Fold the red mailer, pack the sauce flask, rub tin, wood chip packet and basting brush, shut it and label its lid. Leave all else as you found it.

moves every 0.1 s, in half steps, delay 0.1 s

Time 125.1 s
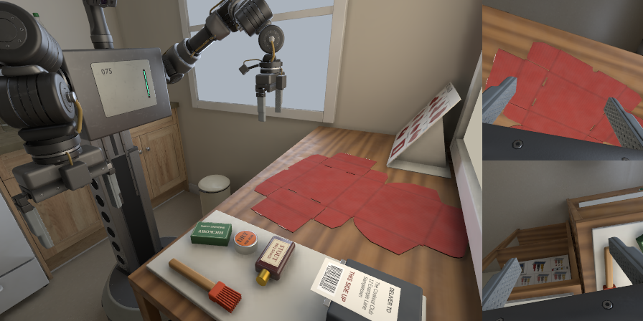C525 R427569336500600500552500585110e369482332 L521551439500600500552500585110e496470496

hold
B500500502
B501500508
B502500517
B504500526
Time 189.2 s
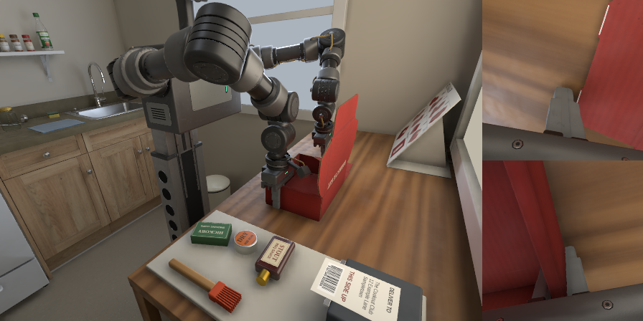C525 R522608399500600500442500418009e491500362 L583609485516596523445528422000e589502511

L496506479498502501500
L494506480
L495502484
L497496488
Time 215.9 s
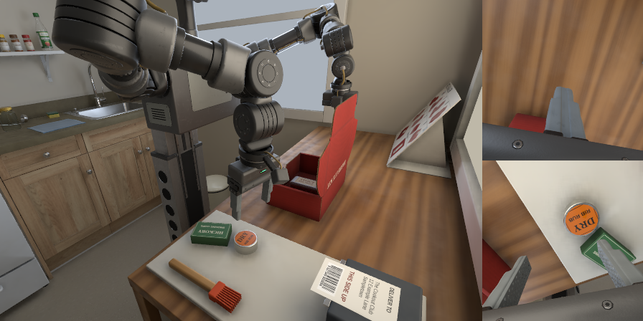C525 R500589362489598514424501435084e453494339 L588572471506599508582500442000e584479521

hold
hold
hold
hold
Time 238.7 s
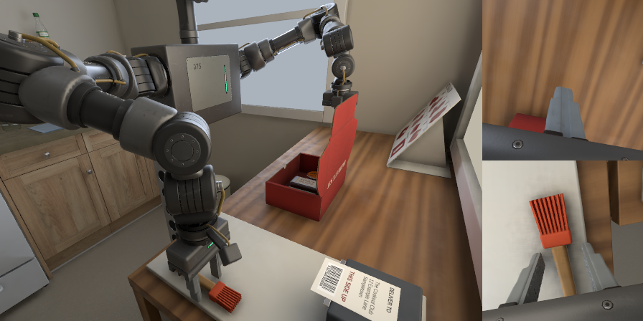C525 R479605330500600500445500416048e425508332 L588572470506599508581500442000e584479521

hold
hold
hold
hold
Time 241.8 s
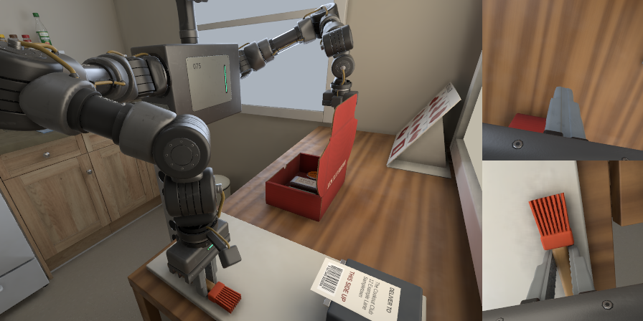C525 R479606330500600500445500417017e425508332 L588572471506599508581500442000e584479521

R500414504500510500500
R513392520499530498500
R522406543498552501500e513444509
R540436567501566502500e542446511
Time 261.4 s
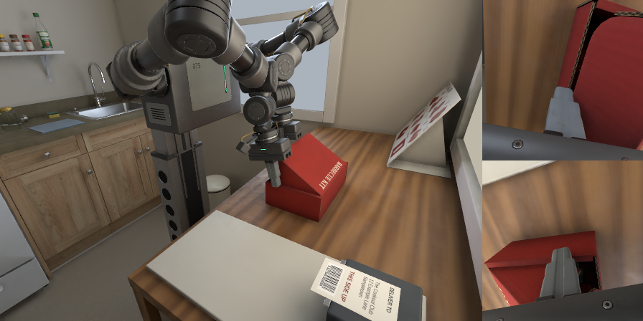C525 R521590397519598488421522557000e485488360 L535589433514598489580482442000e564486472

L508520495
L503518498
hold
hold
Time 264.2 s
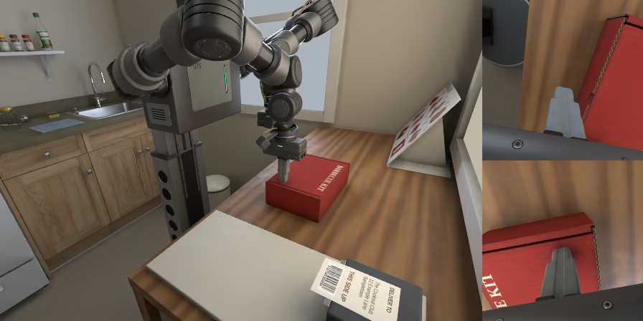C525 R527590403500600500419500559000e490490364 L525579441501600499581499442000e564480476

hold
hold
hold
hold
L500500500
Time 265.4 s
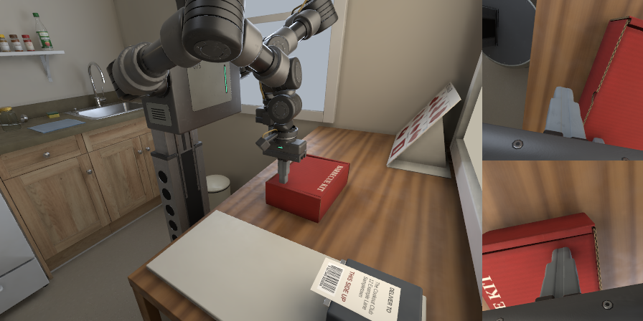C525 R527591403500600500419500559000e490491364 L524578441500600500581500442000e564478477

R478426457488492467500 L565486475e514490526
R471448440488490463500 L563488476e514494522
R471474424488490463500 L564492474
R470494415488490463532e400512429 L563496469
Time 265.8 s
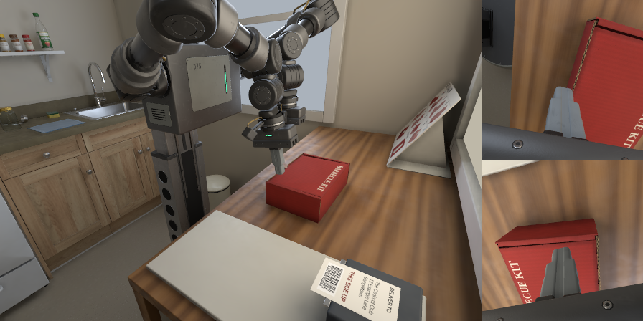C525 R522578394523597493418523553000e473482353 L537575437500600500581500441000e568477482

R470504412488490463500 L563500465500502500500
R471502414487490461500 L560502464
R470502415487490461500 L557504463
R468502416487490461500 L556506462
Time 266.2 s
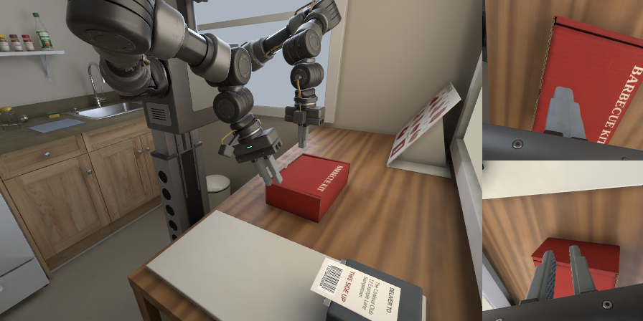C525 R517578377548587488424548544032e448491338 L549575430499600500580501440000e569479482

R468502416488490463500 L556506462
R469500413488490463500 L556506462499502498500e489508479
R469500413487492461500 L557506463
R469498413487492461500 L557504463
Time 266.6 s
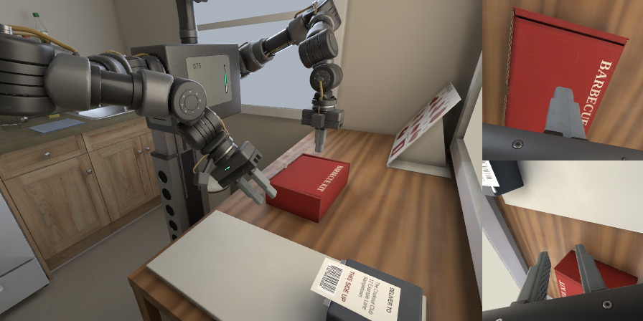C525 R511579362567573486435567536032e419507332 L559576423499600500580501440000e568481479

R475502412487490461500 L558504465
R486504411486488459500 L555504467
R500512410486488459500 L537504476500502500500
R508518412488490458500
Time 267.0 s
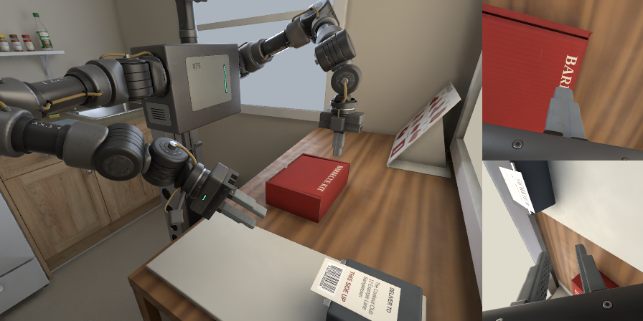C525 R506579345584552485452584526032e390520337 L570577416500600500580500439000e565484474

R516522414488490458500e525532494 L502502499
R525524420487490461500e548536486
R552524436490492473500e577536479 L501500502
R573528454496496486500
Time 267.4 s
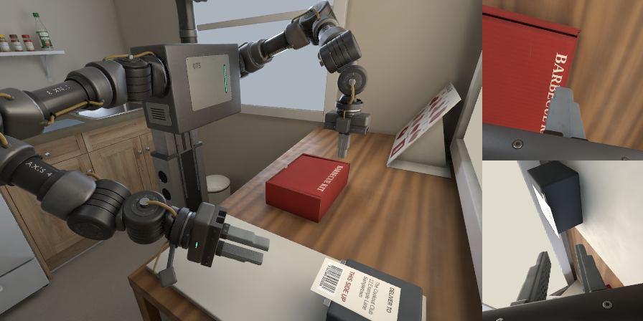C525 R509584325596524488478596514032e396528336 L572578415500600500579500439000e565485473

R562516475498498494500
R529508493
hold
hold
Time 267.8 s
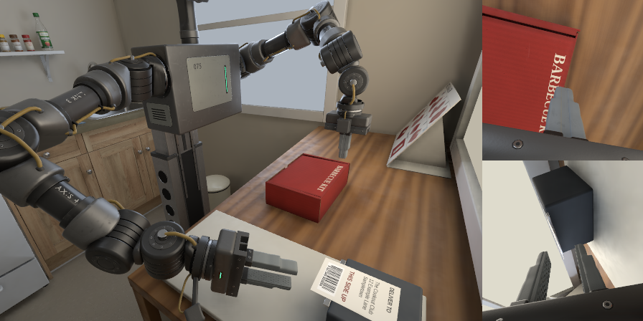C525 R518587320597520489482597513032e404532335 L572578414499600500579500439000e565485473

hold
hold
hold
R504500502 L503502501
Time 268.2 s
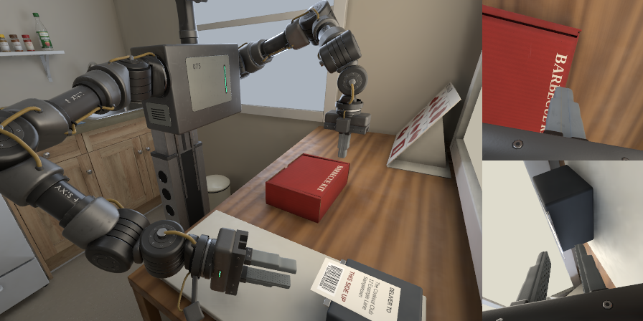C525 R518587320597520489482597513032e404532335 L572578414500600500579500439000e565485473

hold
hold
hold
R534500497
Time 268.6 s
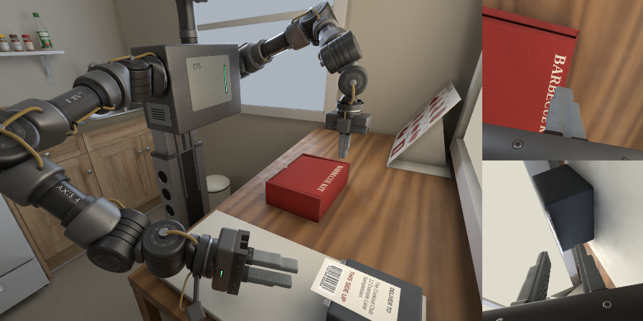C525 R518587320597520489482597513032e404532334 L572578414500600500579500439000e565485473

R562500494
R569498494
R551500494
R531498497
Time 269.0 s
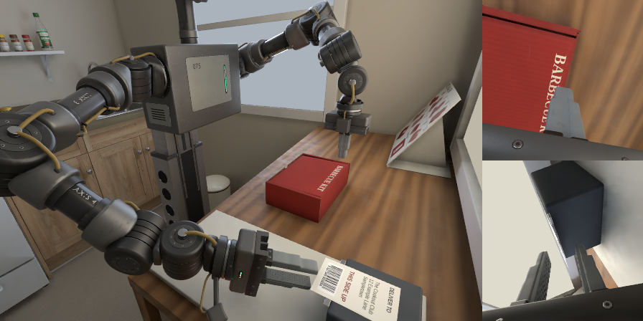C525 R529587319597520489482597513032e414534334 L573578414500600500579500439000e565485473

R516500499
R506500498
hold
hold
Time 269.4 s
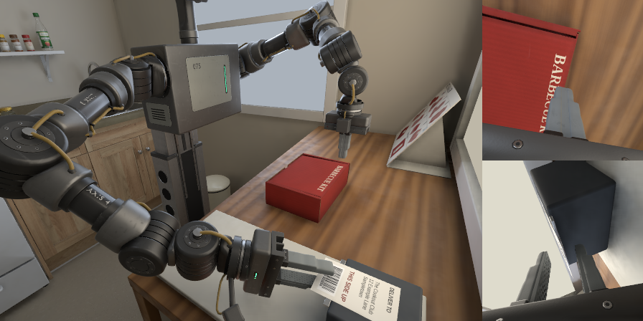C525 R532587319597520489482597513032e416534333 L572578414500600500579500439000e565485473

hold
hold
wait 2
R498498501
R497498502
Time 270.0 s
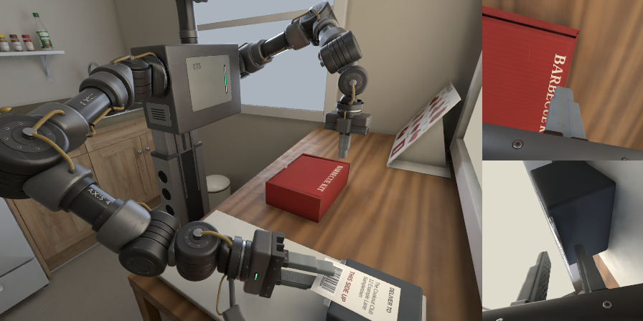C525 R532587319597520489482597513032e416534333 L573578414500600500579500439000e565485473

hold
R498498501
hold
hold
R500500500500500500468
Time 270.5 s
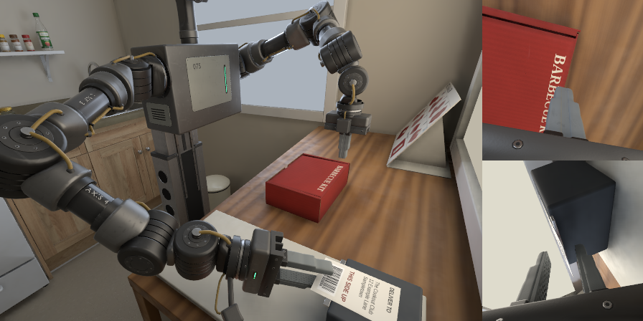C525 R532587319597520489482597513032e415534333 L573578414500600500579500439000e565485473

hold
hold
hold
hold
hold
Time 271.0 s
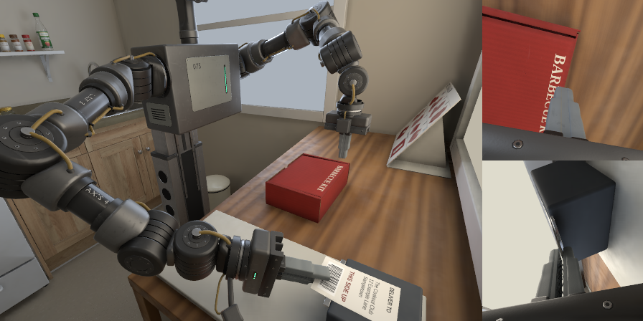C525 R532586319598519489482598513000e415534333 L572578415500600500579500439000e565485473

hold
hold
R500498500
R500488500
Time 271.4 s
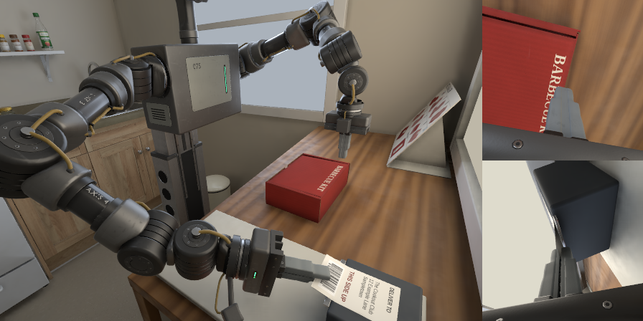C525 R532586319598519489483598512000e415534333 L572578415500600500579500439000e565485473

R500470500
R498448504
R482430516e463454498
R466414531501500502500e442446502
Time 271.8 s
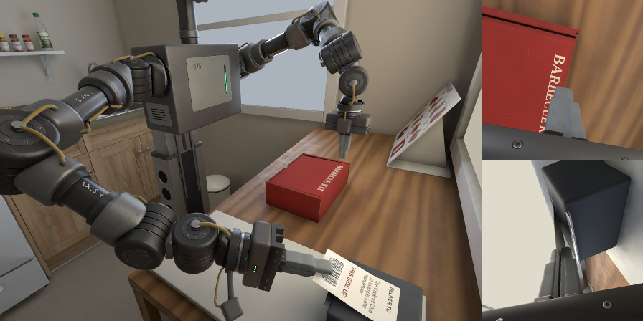C525 R532580319597520489482597513000e411529333 L573578414500600500579500439000e565485473

R455422552509500511500
R456442573516500521500
R460468590520502528500
R465486601522502531500
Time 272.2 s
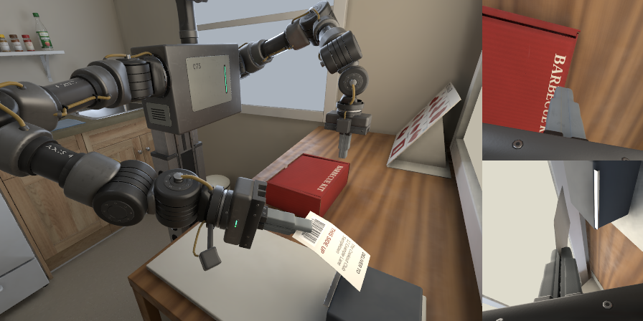C525 R523566330595529490473594520000e398519335 L572578414500600500579500439000e565485473

R473498607525502532500
R483498608525500532500
R496500609524500534500
R509500608524502534500e592440484
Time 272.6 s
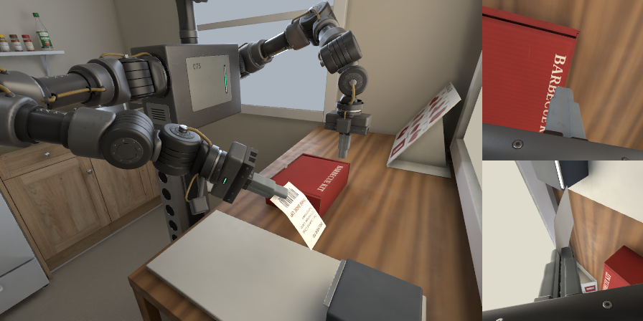C525 R518565349588547494457584533000e398515335 L572578414500600500579500439000e565485473

R528504603524502534500e625426487
R541504602523502533500
R551506598518502529500
R555502598517502523500
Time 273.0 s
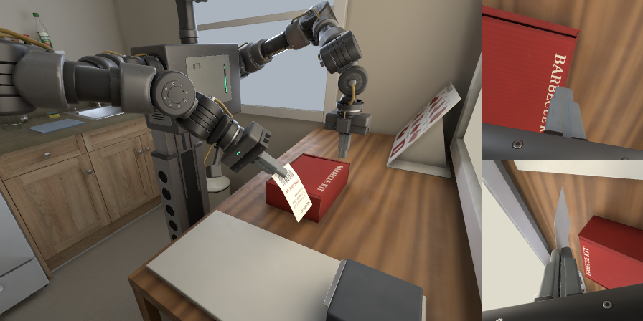C525 R523565372574568503439564547000e428499333 L573578414500600500579500439000e565485473

R558502596511500514500
R563498595e639458544
R564500597e641462557
R564498597
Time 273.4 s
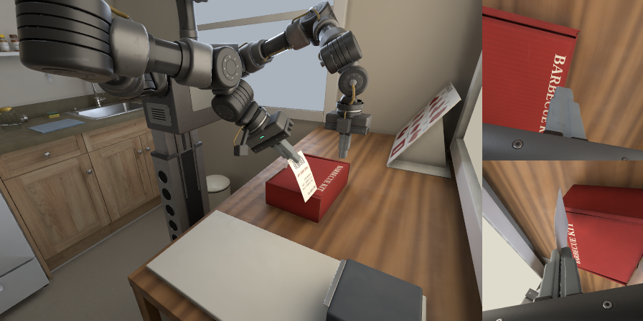C525 R535566391568573507434556551000e456491341 L572578414500600500579500439000e565485473

R562500598500500500500
R557502594
R518530576
R478558552e556528533
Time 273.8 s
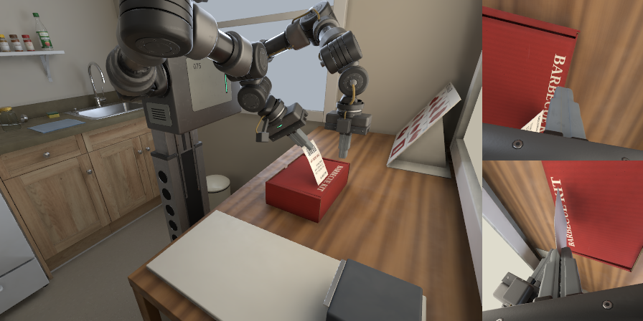C525 R546566407568573507434556551000e474488352 L573578415500600500579500439000e565485473

R459572533
R464566521
R475556516
R484542512
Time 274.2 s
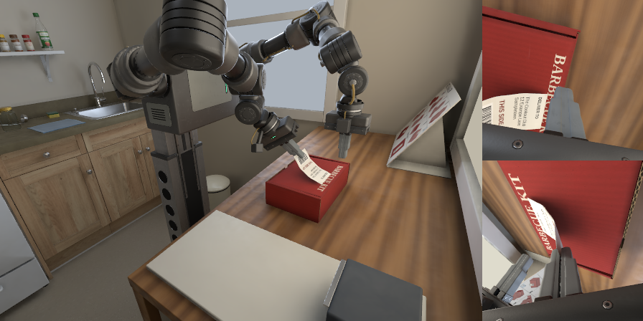C525 R540580416568573507434556551000e484498356 L572578414500600500579500439000e565485473

R493528507
R498514504
R500504500
hold
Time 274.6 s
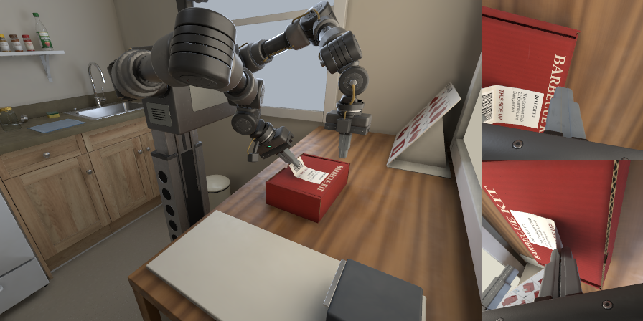C525 R539585417568573507434556551000e485502356 L573578415500600500579500439000e565485473

hold
hold
L467512478498500497500
L435526458496500493500
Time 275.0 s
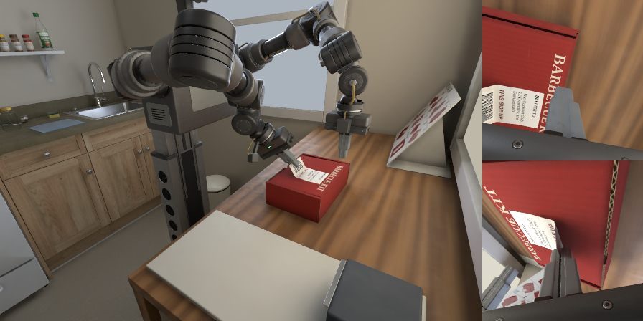C525 R539585417568573507434556551000e485502356 L572578414500600500579500439000e565485473

L420542449495500492500
L434548456495500492500e469528458
L459546474e480526472
L486534490e492516488
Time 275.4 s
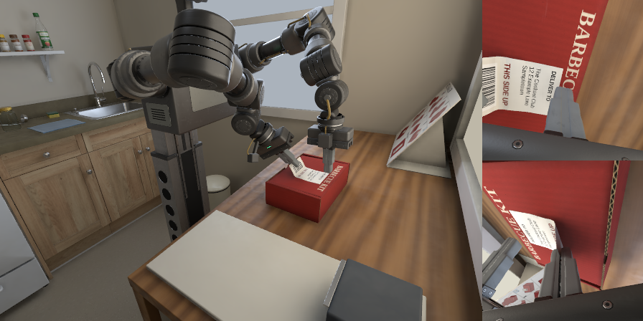C525 R539585417568573507434556551000e485502356 L558587405505600496579494439000e558491464

L500524500e502516496
R500500500500500500513 L501518502
L500512500
L500512500500500500500
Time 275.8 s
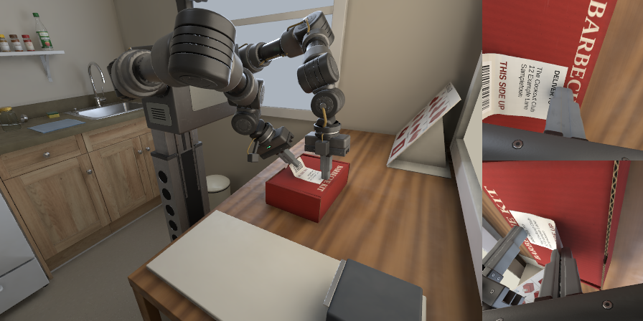C525 R539584417568573507434556551001e485502356 L558590405506600496579493439000e558493463

hold
R499498498
R483480496
R465466501499500498487
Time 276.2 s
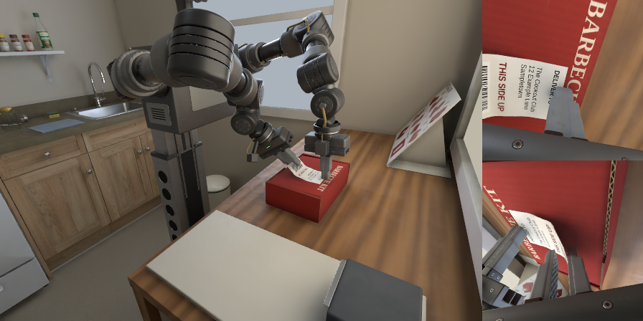C525 R538583418568573507434556551013e485501356 L558590405505600496579493439000e558493463

R448478531497492495500 L500512500500500500500
R444508562495482492500
R456544568492474488500
R470564557492472484500e496656474
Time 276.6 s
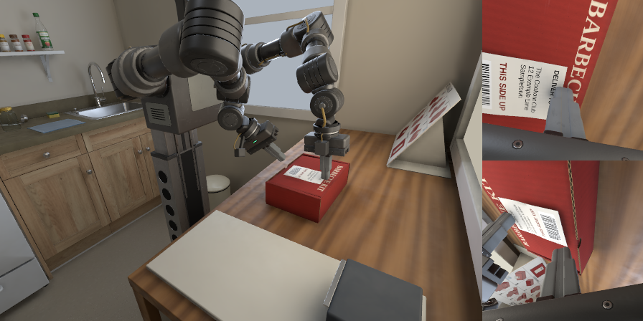C525 R528583427571570512433561542000e492501363 L558590405506600495579492439000e558493463

R487564532493476485500e422720422
R499554506495482489500e355738410
R508548490495484492500e322732433
R511548488495484492500e324702472
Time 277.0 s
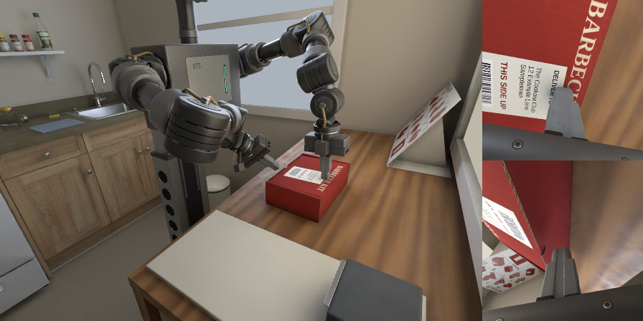C525 R526595431574565520433568530000e471544349 L558590405506600496579493439000e558493464

R513532487495490492500
R515516486
R512502490
hold
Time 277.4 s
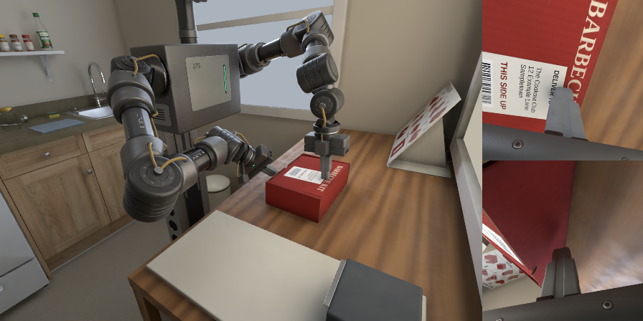C525 R528600429575563521434571525000e455560349 L558590405506600496579493439000e558493464

hold
hold
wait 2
R503502498
R504502495
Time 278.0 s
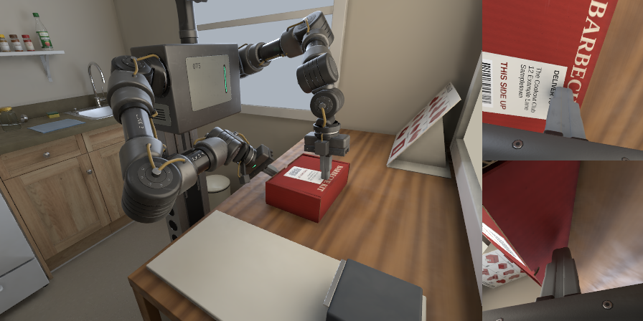C525 R529600429575562521434571525000e454561349 L558590405506600496579493439000e558493463

hold
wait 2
L498512501
L495514503
L491514508
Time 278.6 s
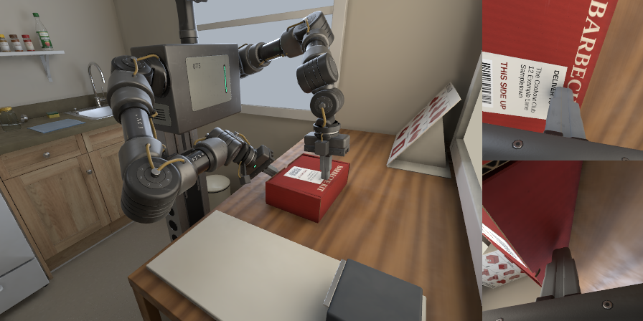C525 R529600428575562521434571525000e454561349 L558590405506600495579492439000e558493464

L486514511
L483514514
R503500498500500500500 L482514516
L482514516
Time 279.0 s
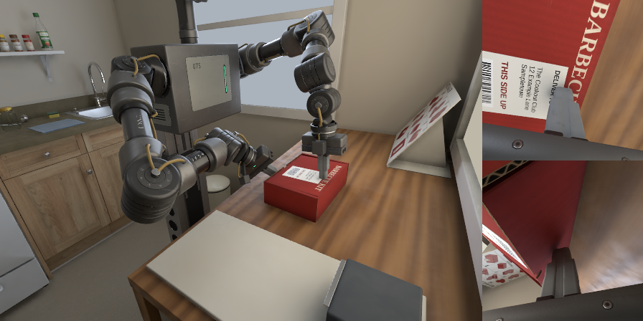C525 R529600429575563522434571525000e454561349 L556590406507600494579491439000e559492465

L480516517
L479516518
L477516519
L477516519
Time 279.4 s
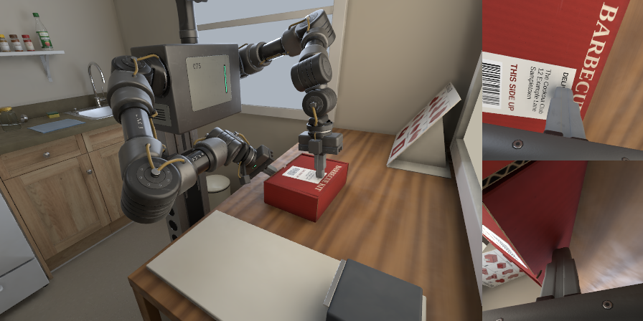C525 R529600429575563523433570525000e454560349 L554590407508600494579490439000e560492465

L479516518
L477516517
L477516517
L476516518
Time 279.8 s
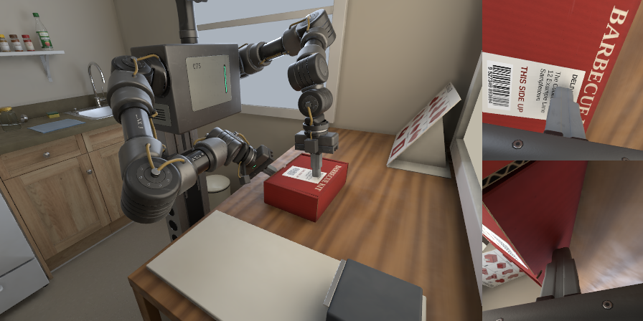C525 R528600429575563522433570525000e454560349 L552590409507600494579491440000e560491466

L474516519
L476516518
L476516518
L477516517
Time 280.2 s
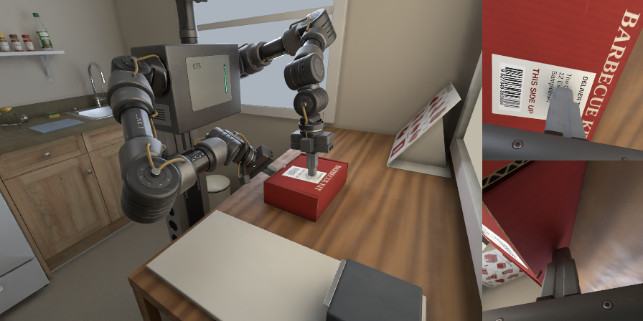C525 R528600429575563522433570525000e454560349 L549590411508600494579490440000e561491467

L476516518
L476516518
L476516518
L476516518
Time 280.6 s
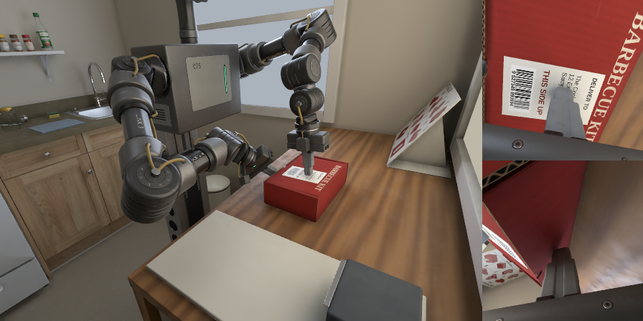C525 R528600429575563522433570525000e454560348 L547590413507600494579491440000e561491467

L477516519
L477516519
L477516519
L476514518
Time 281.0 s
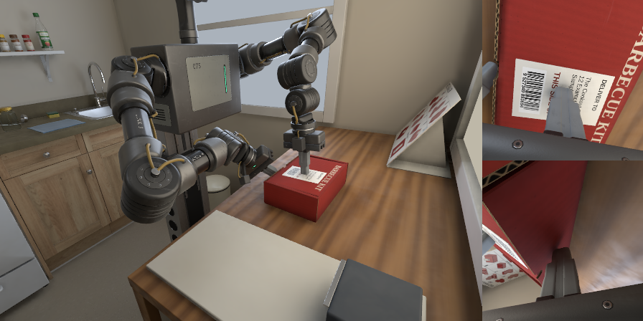C525 R528600429575563522433570525000e454560349 L545590415508600494579490440000e562491468

L476514518
L477516517
L477516517
L476516518
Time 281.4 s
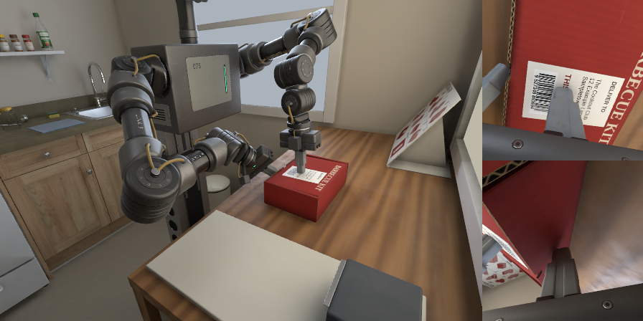C525 R528600429575563522433570525000e454560349 L542590416508600494579490440000e562490468

L475514521
L477514519
L477514517
L479516516
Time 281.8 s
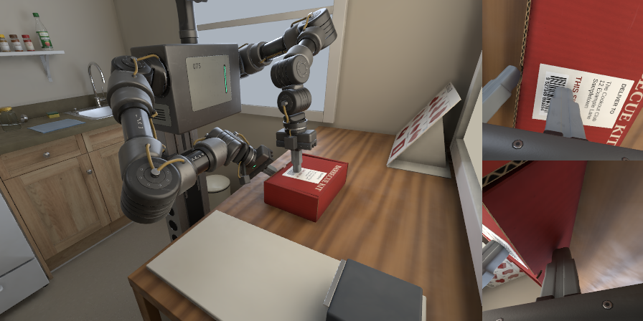C525 R528600429575563522434570525000e454560349 L540590418507600494579491440000e562490468

L483514514
hold
hold
hold
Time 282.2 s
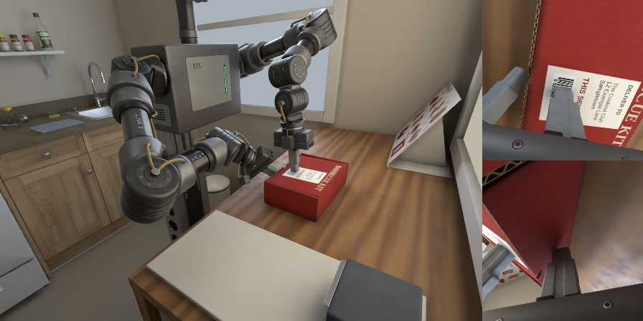C525 R529600429575563522434570525000e454560348 L538590419507600495579491439000e562490468

hold
R494490499 L493490507
R485474498500500500540 L493462507502502503540
R477446491505500504540 L502426506501500502540
R477428482508500509540 L506408510501500502540
R483430473508500512540 L519422523500500500540
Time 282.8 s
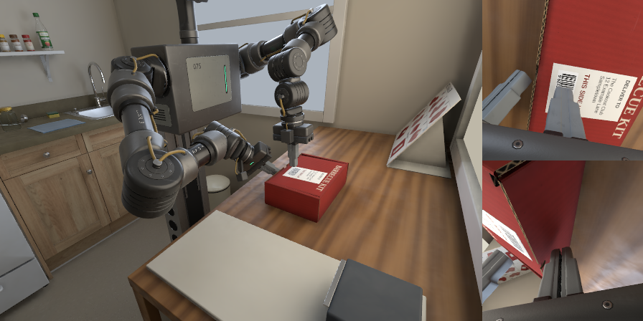C525 R525593427574563523433569526016e461543344 L538581421506600496579493439010e562482472

R488446474506500513540 L531450534500500500540e517458546
R493454474506500510532e502382485 L536466538500500500538
R497450466508500512500e482374483 L543466546
R502440451509500513500e453382478 L555460560
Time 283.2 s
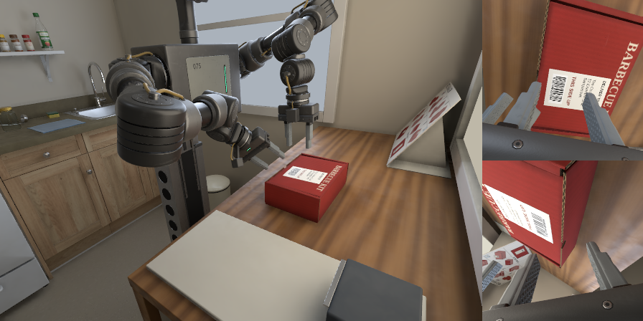C525 R523583423570567526428564529066e464525341 L543571426506600495579492439061e565476479

R507432441511500514500e430404476 L564454571
R508436438511500514500 L566458574
R508450452508500509500 L550468556
R503476475503500505500 L525484529
